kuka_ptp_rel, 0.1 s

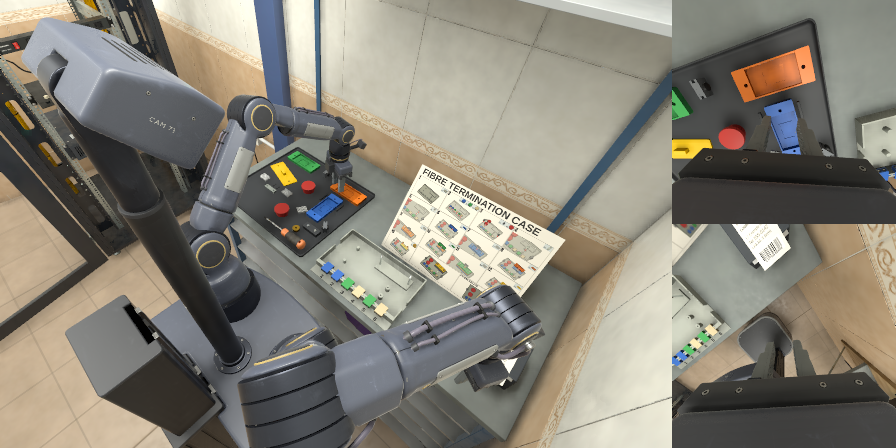R joints 12 -18 -13 115 -23 75 9, 241 -399 251, 0 0 -100, -50 -86 0, 26. L joints -2 48 -3 72 -20 63 -12, 582 229 92, -1 0 -100, -36 -93 0, 37. Torso joints 574. Base. Camera -74 -364 902, 48 44 -76, 69 -72 2

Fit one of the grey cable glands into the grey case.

L: PTP_REL {A1 1.93, A2 1.68, A3 -0.50, A4 -4.66, A5 1.16, A6 2.05, A7 0.23}
